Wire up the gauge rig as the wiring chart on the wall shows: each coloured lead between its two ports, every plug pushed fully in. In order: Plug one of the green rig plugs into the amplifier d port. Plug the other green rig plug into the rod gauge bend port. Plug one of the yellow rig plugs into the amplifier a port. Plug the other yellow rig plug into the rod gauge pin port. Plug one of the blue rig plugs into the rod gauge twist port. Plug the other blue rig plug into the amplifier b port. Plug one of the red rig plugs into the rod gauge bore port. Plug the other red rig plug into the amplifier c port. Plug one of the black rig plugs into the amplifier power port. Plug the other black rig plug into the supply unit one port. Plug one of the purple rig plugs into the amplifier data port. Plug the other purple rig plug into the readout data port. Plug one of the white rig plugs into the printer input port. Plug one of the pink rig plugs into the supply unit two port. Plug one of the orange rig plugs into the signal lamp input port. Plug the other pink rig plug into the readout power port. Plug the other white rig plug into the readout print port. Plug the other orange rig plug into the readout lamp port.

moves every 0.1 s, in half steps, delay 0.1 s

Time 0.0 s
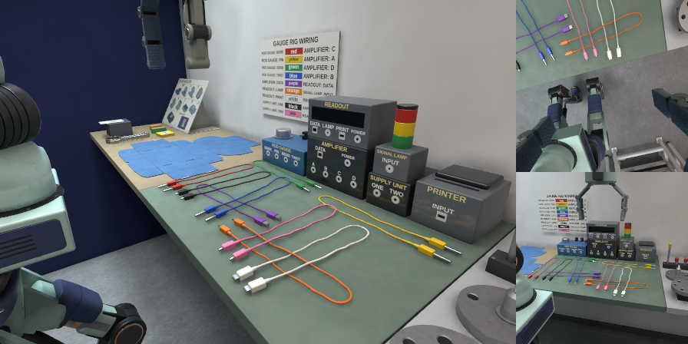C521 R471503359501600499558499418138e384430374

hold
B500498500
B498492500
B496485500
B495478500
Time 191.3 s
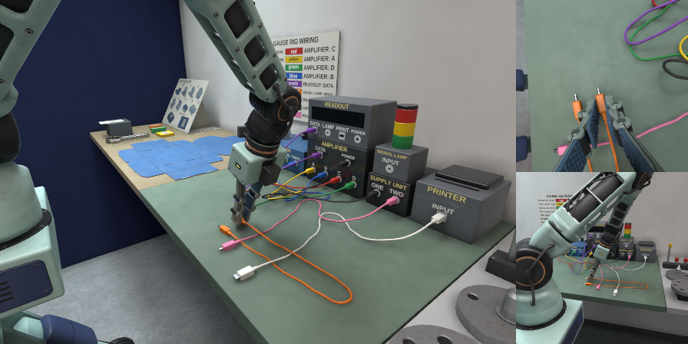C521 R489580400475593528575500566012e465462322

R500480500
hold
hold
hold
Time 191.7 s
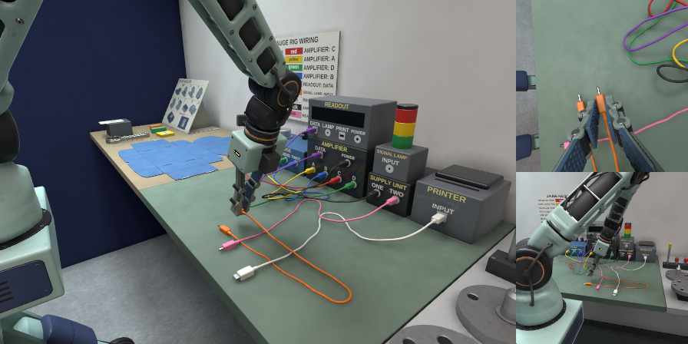C521 R489576400475593528575500566012e464461322

R507486501500506500500
R516468501500514500500
R531448502500526500500
R547436503501538501500
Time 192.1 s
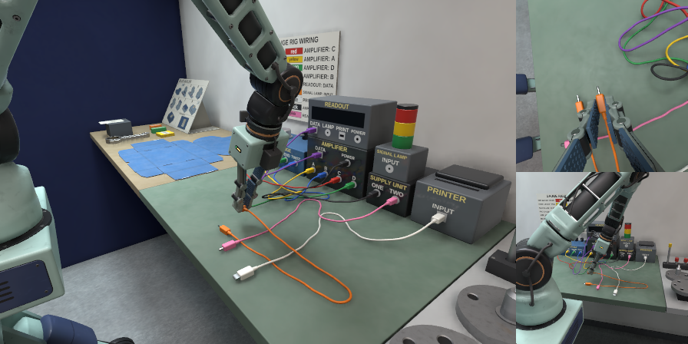C521 R491571401477593530580500560012e460458322

R568440504501548501500
R586452505501558501500
R599464506501564501500
R601472505501564501500
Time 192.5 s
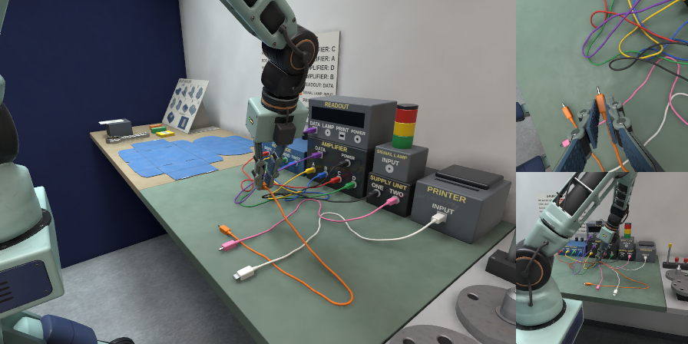C521 R507559401490592538597501525012e456453325

R601474505500564500500
R599474506501562499500
R598474508501562499500
R601476508500564497500
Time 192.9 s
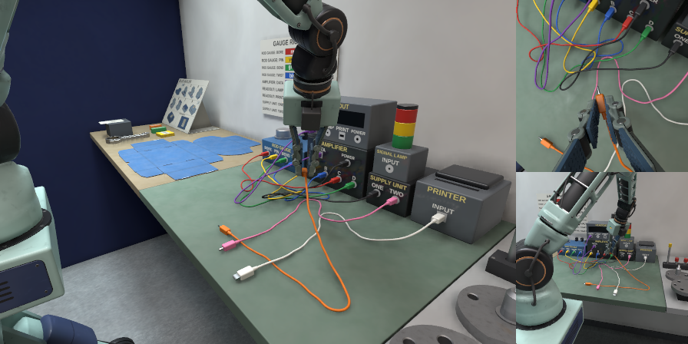C521 R526554402505592539599501483012e457452330

R599476509500562497500
R598478511500562497500
R592490511499558499500
R588506515499552499500
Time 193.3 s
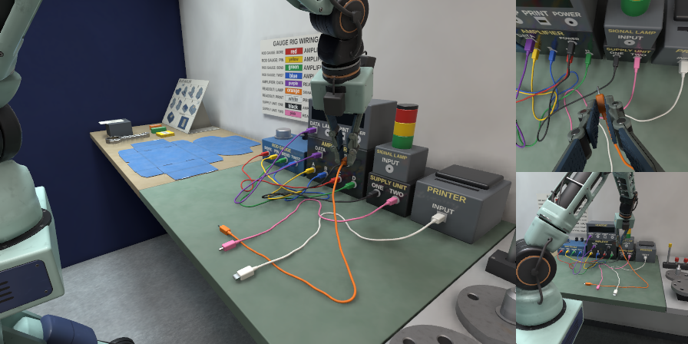C521 R548548404523591533580501441012e460453341

R568530518500536497500
R547546520500522497500
R527546518500512497500e526528522
R516536512499506499500e519522512
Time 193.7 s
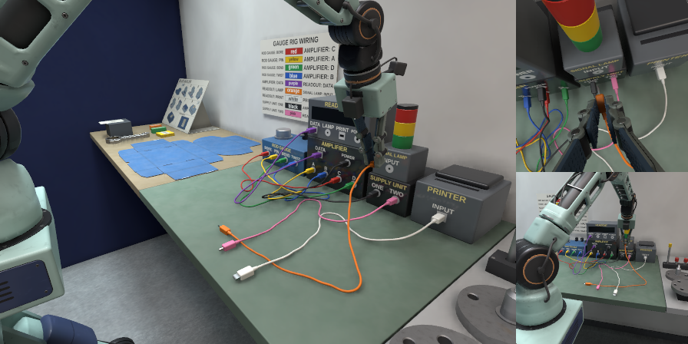C521 R564554408533591525559501420012e468461354

R506520506
hold
hold
hold
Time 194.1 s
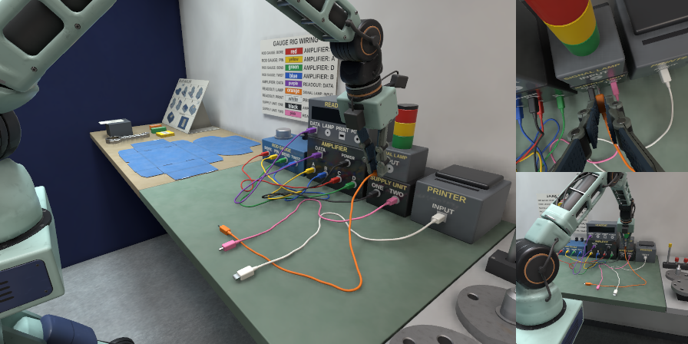C521 R565557410534591524558500418012e469462354

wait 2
R501500501
R506500503500502500500
R509500505
R510500507
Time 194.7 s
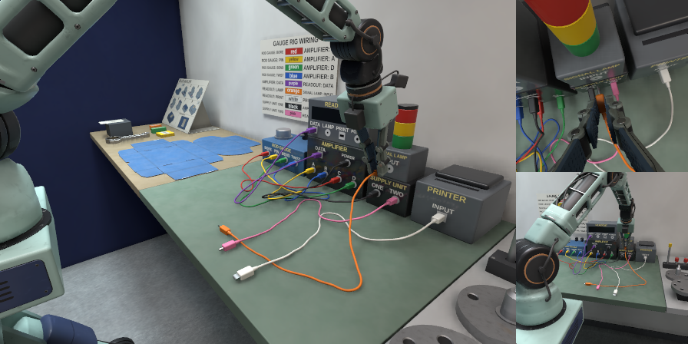C521 R566558410534591524557500418012e470463355

R510502507
R510502507
R510500507
R509498505
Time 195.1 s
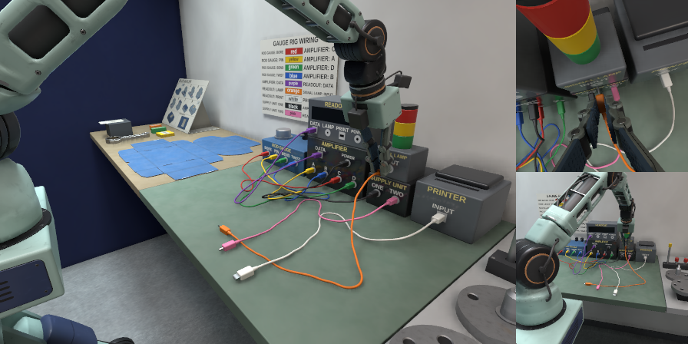C521 R568558411534591524557500418012e471465356

R509500505
R511502508
R511500508
R511500508
